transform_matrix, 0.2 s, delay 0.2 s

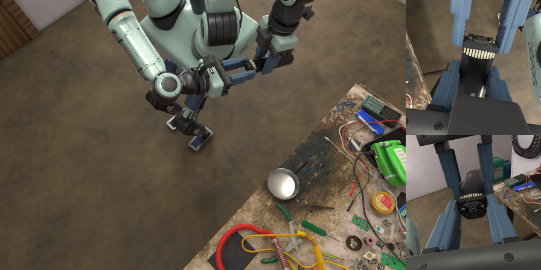R 18 352 257, -91 36 -21, 36 93 3, 36. L -30 371 251, 19 -5 -98, -37 -93 -2, 36. Camera 405 608 899, -25 -29 -92, -71 71 -4
right matrix: -0.204 0.363 -0.909 0.018 0.047 0.931 0.361 0.352 0.978 0.031 -0.207 0.257; gripper: 0.036
left matrix: 0.907 -0.374 0.194 -0.030 -0.372 -0.927 -0.052 0.371 0.199 -0.025 -0.980 0.251; gripper: 0.036

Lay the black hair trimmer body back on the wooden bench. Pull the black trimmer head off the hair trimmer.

right matrix: -0.204 0.363 -0.909 0.038 0.047 0.931 0.361 0.343 0.978 0.031 -0.207 0.262; gripper: 0.026
left matrix: 0.907 -0.373 0.193 -0.030 -0.370 -0.927 -0.051 0.371 0.198 -0.026 -0.980 0.252; gripper: 0.026
